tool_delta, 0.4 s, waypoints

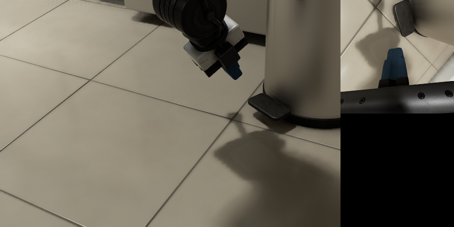R 77 506 837, 39 87 31, 79 -48 37, 0. Camera 684, -5 58 81, 100 8 0

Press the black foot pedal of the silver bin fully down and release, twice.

R508530600488497488501
